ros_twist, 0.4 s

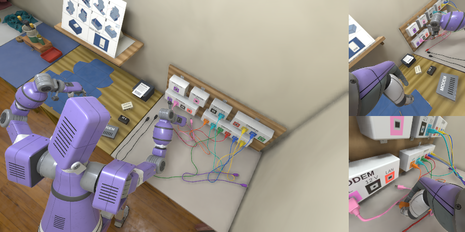R 618 -350 62, 35 14 -93, 7 -99 -12, 3, tips 17 34 124, 16 60 125, 7 45 63, -10 43 56. L 459 219 263, 0 -1 -100, -82 57 0, 15, tips 15 -25 124, 15 -68 125, 6 -43 75, -10 -40 67. Base. Camera -61 -382 1251, 51 5 -86, 27 -96 10

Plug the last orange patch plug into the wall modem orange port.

right_twist: {linear: {x: 0.035, y: -0.046, z: 0.052}, angular: {x: -0.17, y: -0.39, z: -0.54}}
right_gripper: {position: 0.000}
right_thumb: {thumb_x: 0.000, thumb_y: 0.000, thumb_z: 0.000}
right_index: {index_x: 0.000, index_y: 0.000, index_z: 0.000}
right_middle: {middle_x: 0.000, middle_y: 0.000, middle_z: 0.000}
right_ring: {ring_x: 0.000, ring_y: 0.000, ring_z: 0.000}
left_twist: {linear: {x: 0.000, y: 0.000, z: 0.000}, angular: {x: 0.00, y: 0.00, z: 0.00}}
left_gripper: {position: 0.016}
left_thumb: {thumb_x: 0.000, thumb_y: 0.000, thumb_z: 0.000}
left_index: {index_x: 0.000, index_y: 0.000, index_z: 0.000}
left_middle: {middle_x: 0.000, middle_y: 0.000, middle_z: 0.000}
left_ring: {ring_x: 0.000, ring_y: 0.000, ring_z: 0.000}
cmd_vel: {linear: {x: 0.000, y: 0.000}, angular: {z: 0.000}}
